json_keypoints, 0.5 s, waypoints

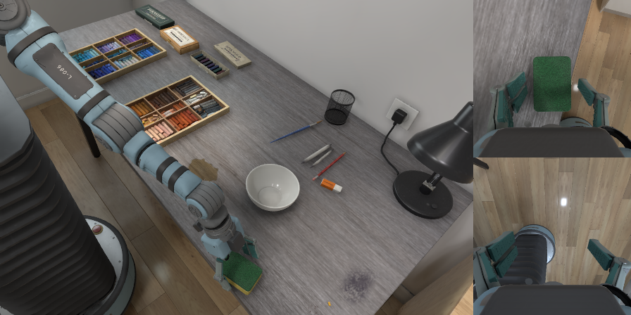R 454 -212 841, 0 0 -100, 0 -100 0, 120. L 576 380 773, 41 11 -91, 25 -97 0, 92. Camera 794 138 1567, -47 44 -76, 64 76 5
{"right": {"points": [454.1, -211.6, 961.1, 454.1, -141.7, 841.1, 454.1, -281.6, 841.1]}, "left": {"points": [527.5, 367.7, 882.2, 590.4, 326.3, 773.4, 562.0, 434.5, 773.3]}}

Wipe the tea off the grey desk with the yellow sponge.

{"right": {"points": [454.2, -211.6, 961.0, 454.2, -141.7, 840.9, 454.1, -281.7, 841.0]}, "left": {"points": [527.6, 367.6, 881.7, 585.1, 347.5, 772.8, 567.7, 413.5, 772.9]}}
